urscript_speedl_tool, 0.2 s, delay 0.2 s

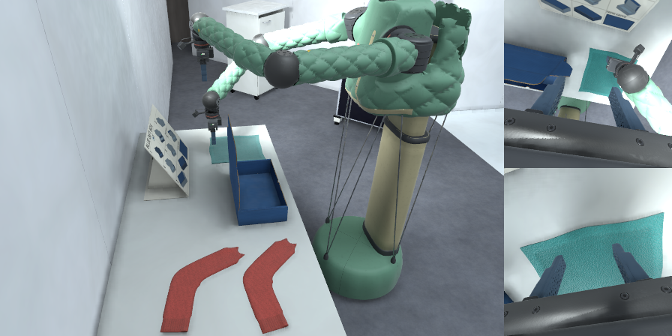R -195 940 1722, 0 100 0, -11 0 99, 70. L -203 556 1576, 0 100 0, -14 0 99, 66. Base. Camera 1013, 0 55 84, 100 0 0

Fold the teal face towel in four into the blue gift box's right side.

speedl(in_tool([0.000, 0.002, 0.001, 0.00, 0.00, 0.00]), a=5) # right
rq_move(181) # right
speedl(in_tool([-0.148, 0.082, 0.221, 0.01, 0.01, 0.00]), a=5) # left
rq_move(188) # left
set_base([0.000, 0.000, 0.00])
